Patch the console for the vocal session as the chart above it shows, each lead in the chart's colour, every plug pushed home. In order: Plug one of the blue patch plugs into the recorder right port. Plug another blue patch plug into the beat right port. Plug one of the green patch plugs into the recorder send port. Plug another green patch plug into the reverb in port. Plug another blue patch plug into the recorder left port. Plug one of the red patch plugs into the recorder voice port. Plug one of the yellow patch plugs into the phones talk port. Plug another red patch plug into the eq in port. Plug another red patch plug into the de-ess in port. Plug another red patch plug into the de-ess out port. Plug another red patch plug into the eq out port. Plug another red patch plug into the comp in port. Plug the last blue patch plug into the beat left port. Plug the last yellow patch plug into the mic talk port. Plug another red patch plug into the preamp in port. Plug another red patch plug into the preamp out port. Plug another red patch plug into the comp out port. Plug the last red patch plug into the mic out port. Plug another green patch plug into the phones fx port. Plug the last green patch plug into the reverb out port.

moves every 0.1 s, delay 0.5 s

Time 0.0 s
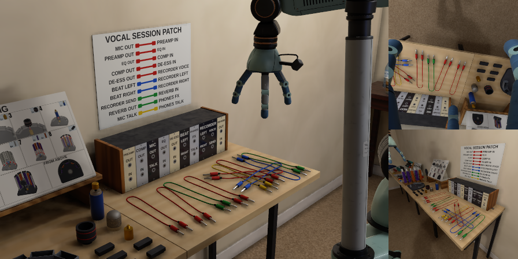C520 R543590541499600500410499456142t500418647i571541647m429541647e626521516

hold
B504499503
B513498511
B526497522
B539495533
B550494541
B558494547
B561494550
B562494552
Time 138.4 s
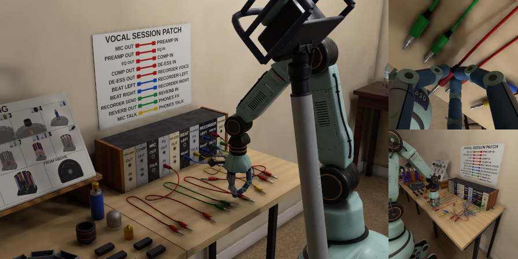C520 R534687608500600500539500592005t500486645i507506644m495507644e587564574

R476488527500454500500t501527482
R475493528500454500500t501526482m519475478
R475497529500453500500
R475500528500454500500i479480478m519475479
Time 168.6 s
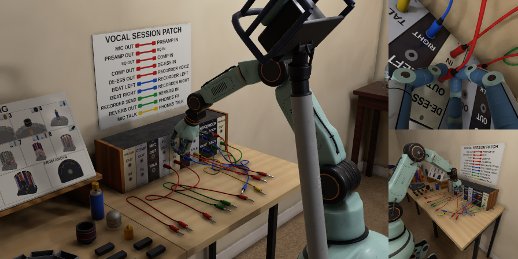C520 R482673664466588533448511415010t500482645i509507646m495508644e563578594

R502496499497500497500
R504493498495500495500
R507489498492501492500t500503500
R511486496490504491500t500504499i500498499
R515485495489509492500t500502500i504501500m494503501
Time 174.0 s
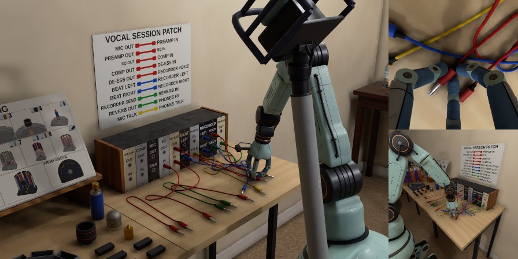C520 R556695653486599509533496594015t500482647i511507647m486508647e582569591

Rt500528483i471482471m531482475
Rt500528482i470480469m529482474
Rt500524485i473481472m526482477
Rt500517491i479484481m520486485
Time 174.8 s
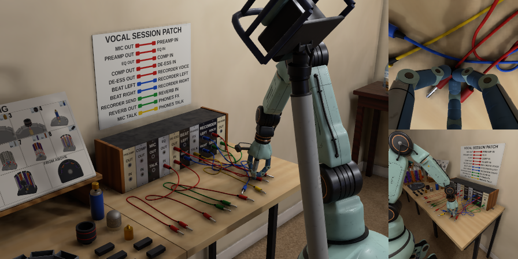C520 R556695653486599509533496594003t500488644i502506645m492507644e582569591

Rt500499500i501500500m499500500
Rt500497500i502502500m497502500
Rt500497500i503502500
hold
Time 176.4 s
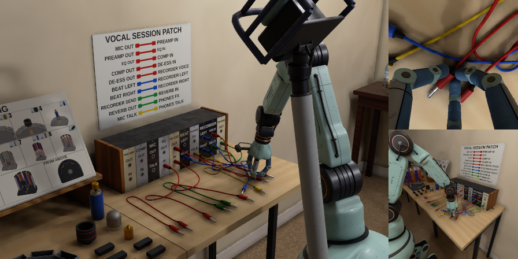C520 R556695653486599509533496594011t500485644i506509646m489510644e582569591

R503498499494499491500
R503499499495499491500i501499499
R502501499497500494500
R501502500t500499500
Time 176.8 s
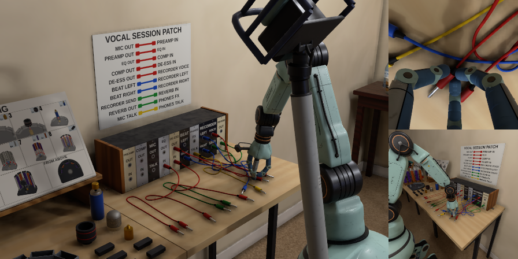C520 R556695653489599507533497594010t500486645i506509646m489510644e581570591

R500504500
R500505500
R500504499i500500501
Ri500500501
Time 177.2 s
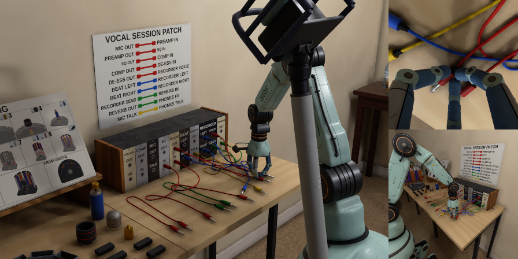C520 R557695652500600500532500595009t500487644i506508645m489509644e580571594

hold
Rt500495503i501495502m495500502
hold
Rt500496502i499495501
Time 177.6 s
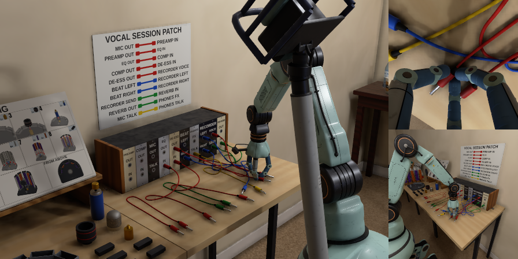C520 R557696652500600500532500595010t500486644i506508644m489509644e579572595

Ri498495500
Rt500506498i494494496m507496497
Rt500518491i481487484m521488487
Rt500528484i471481472m531482476
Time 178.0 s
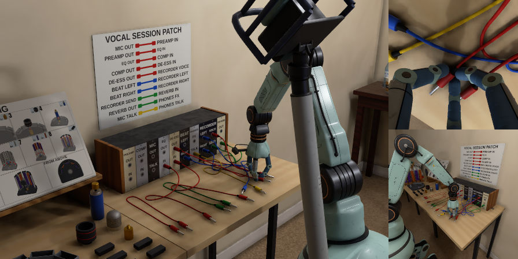C520 R557696652500600500532500595014t500482646i506507646m486509646e579572595

Rt500528482i473480471m528483476
Rt500523486i476484477m525486480
hold
Rt500516491i481486482m522488484
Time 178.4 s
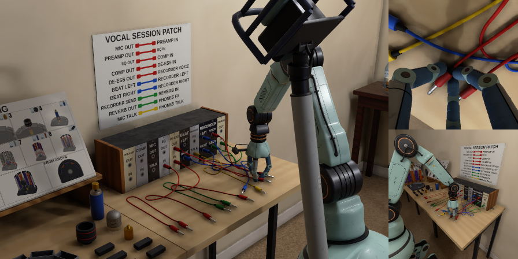C520 R557696652500600500532500595007t500483646i502504645m490506644e579572595

Rt500512494i482487483m521488486
Rt500513493i481486482m522488485
R500500500t500509496i485489487m517490489
Rt500506498i490491491m513493493
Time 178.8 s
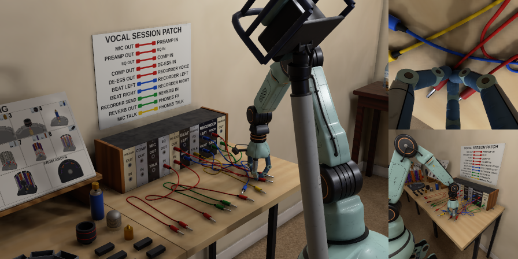C520 R557696652500600500532500595000t500491642i499503643m490506643e579572595

Rt500502500i494494495m508496496
Rt500498502i499497499m503499499
Ri499497499
Rt500497502i502499500m501500500
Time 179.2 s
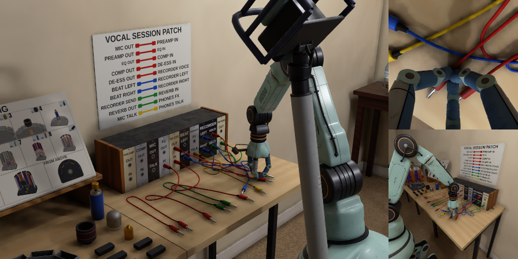C520 R557696652500600500532500595000t500491642i500503643m490506644e579571595

Rt500495502i509503501m498502501
Rt500493502i514506502m495503502
Rt500493502i514507502m494503502
Rt500494502i511506502
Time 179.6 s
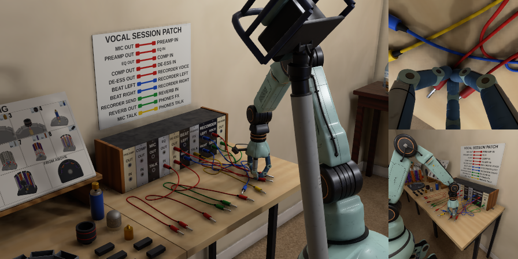C520 R557695652500600500532500595001t500489644i501503644m489506644e579571594

Rt500498501i505503501
hold
hold
hold
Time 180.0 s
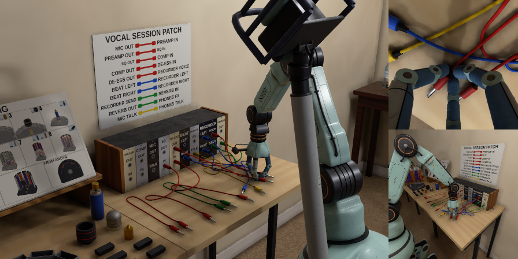C520 R557696652500600500532500595016t500482646i512507646m485508646e579572595

hold
R501497500
R503494499500499500500
R506494497500495501500
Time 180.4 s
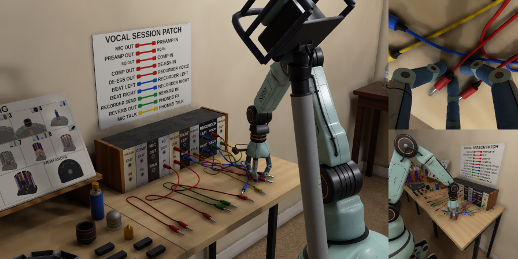C520 R557696652500600500532500595023t500480647i517510646m483509646e579571595

R507497495500492501500
R506502496
R504507498
R502508500
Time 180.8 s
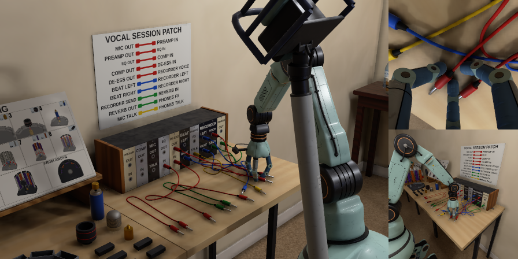C520 R558695652500600500532500595023t500480647i517510647m483509646e580571594

R501506500
R500504500
Rm500501500
Rt500505500i496498500m504498500
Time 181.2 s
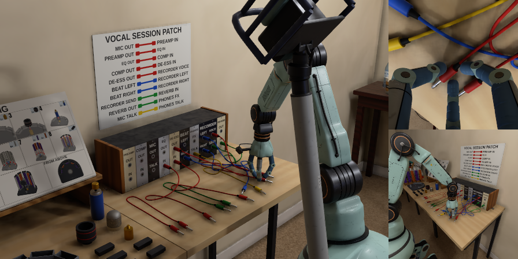C520 R560695650499600500525500597023t500480647i517510647m483509646e581570593

hold
Rt500505500
Rt500500499i496497500
Rt500507497i493495496m507495496
Rt500519490i479487486m521488486
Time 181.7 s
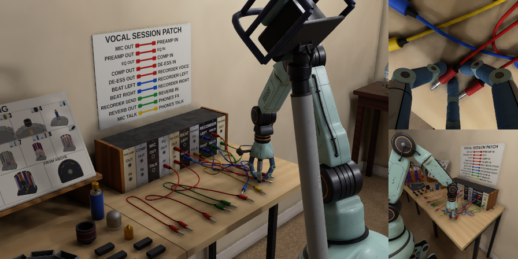C520 R561696650499600500525500597023t500481647i517510646m483509646e580571593

Rt500529483i469482475m530482475
Rt500531481i470481474m527482476
Ri473481476m519482483
Rt500530481i473481476m516482484
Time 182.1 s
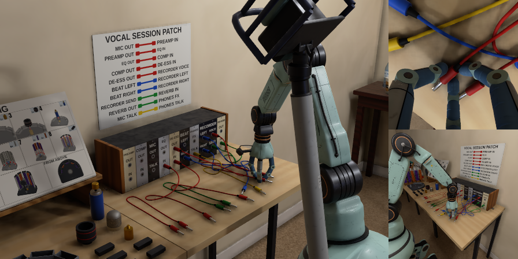C520 R560696650499600500525500597017t500482647i514508647m486508647e580571593

Ri474480476
hold
Rm515481485
R501501501
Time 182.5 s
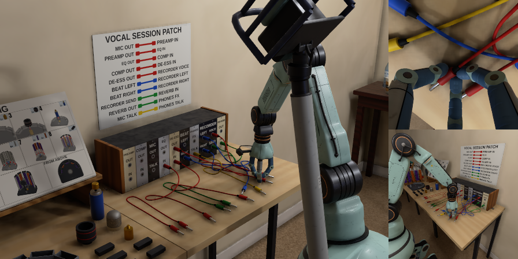C520 R560696650499600499525501597007t500484646i509507644m497506641e580571593

R501497501
R500492500t500530480i475479476m514480485
R500486500t501527483i481482483m508483492
R500488500t501524486i484483486m503485495
R500494500t501525485
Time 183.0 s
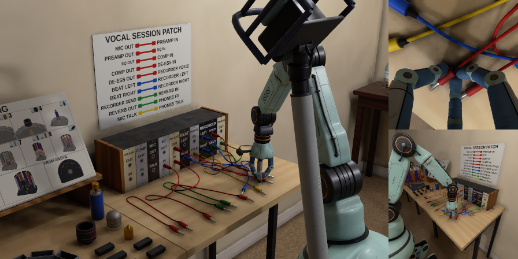C520 R560696650499600499525501597007t500484646i509507644m497506641e580571593

Rt501526484i485483486m503484494
hold
Rt501527483m502484495
R500498500
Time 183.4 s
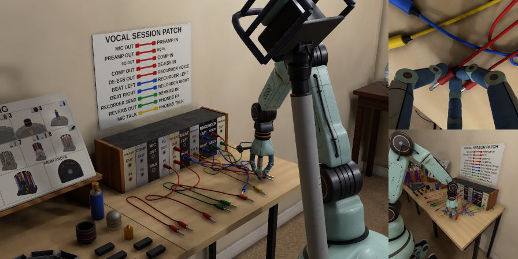C520 R561692650499600500525500597007t500483646i509507644m496506642e582569590

R500496500
R500492500500499500500t501528483m501483496
R499486501500498500500
R496479502500493500500t501528482i486482487m500483496
R492474502500485500500
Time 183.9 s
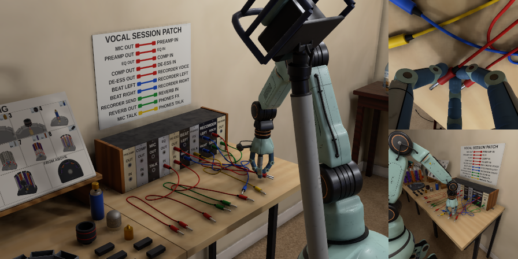C520 R561691650499600500525500597007t500483646i509507644m496506642e582569590

R485471501500474500500
R476470500500463500500
R468472498500457500500t501530480i483480484m503482493
R460475497499454500500t501533477i480478480m506480490
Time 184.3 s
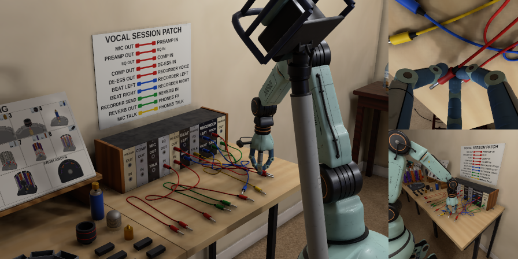C520 R560685651499600500520500598007t500483646i509507644m496506643e583568587

R456480495499452500500t501534475i478477477m509478488
R454485493500451500500t501532478m508478489
R453488492500452501500t501532478
R452491492499453501500t501532478i479477478m507478490
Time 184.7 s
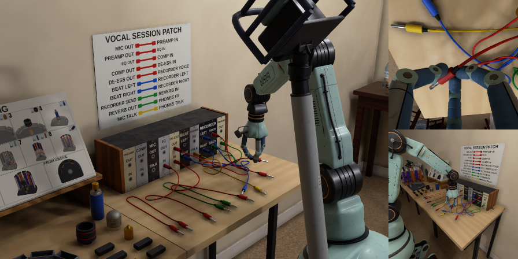C520 R550672650499600500470500595007t500483646i509507644m496506642e584566583

R452494493499453501500t501533477
R452496493500452501500
R451499493500452501500t501533477i480477479m506478490
R451501495500453501500
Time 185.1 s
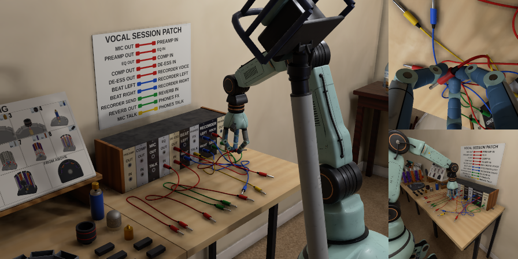C520 R530665647500600500414500551006t500483646i508506644m495505642e579568585

R452504497500453501500
R455508499500454500500
R461511501500461501500t501533476i482477479m506479491
R467512504500470501500
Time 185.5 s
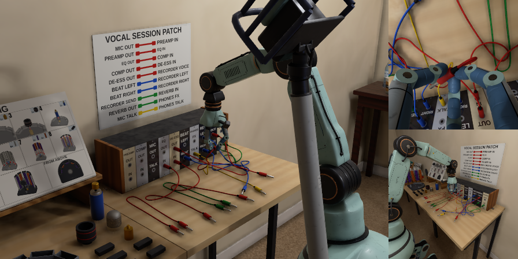C520 R509663644500600500402500481006t500483646i507506644m495505642e570572589

R475512506500480501500t500531481i473483475m525484477
R481512507500490501500
R487510506t500529483i475484478m522485480
R493507504t500523488i481487485m515488488
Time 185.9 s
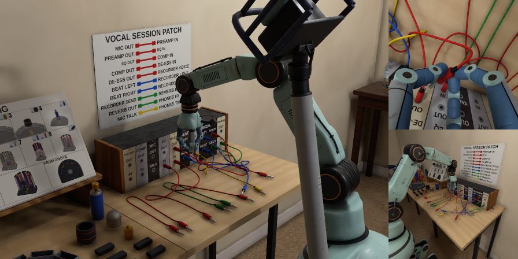C520 R489666644500600500435500424006t500483646i507505644m495504642e558581595

R497504503500500500500
hold
hold
hold
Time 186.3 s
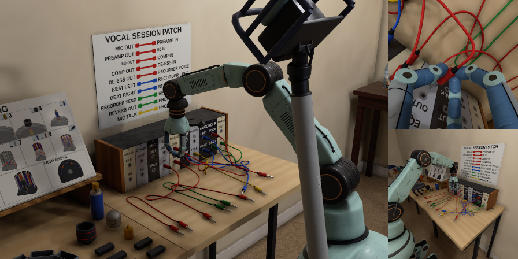C520 R480671646500600500451500413006t500483646i507506644m496505642e550588599

hold
R499500500502500502500
R498500501505501505500
R498500502507501507500
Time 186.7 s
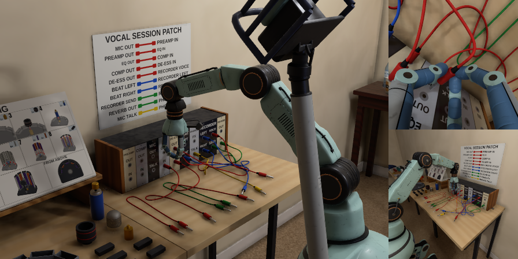C520 R480672647500600500451500413006t500483647i508507644m496506642e549589599

R497501502507501508500t500524486i479486483m517487486
R496501502505501507500t500523487i481487484m515488487
R496500503i481487485
R496499504501500501500
